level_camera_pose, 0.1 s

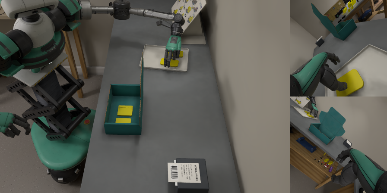R -469 806 569, 25 97 3, 97 -25 8, 48, tips 15 15 124, 24 78 125, 6 78 125, -10 40 66, -22 39 59. L 121 929 1116, -5 98 -17, 27 18 95, 70, tips 15 -3 124, 24 -88 126, 6 -88 125, -10 -40 66, -21 -39 60. Base. Camera 973, -1 73 68, 100 1 0
R383701392525597503597475508048t500500500i500500500m500500500r500500500l500500500 L530732529495598483527518595070t500500500i500500500m500500500r500500500l500500500 B500500500

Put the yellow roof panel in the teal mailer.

Rl501500500 L531732534499600496528505596068t500497500r500500501l500500499
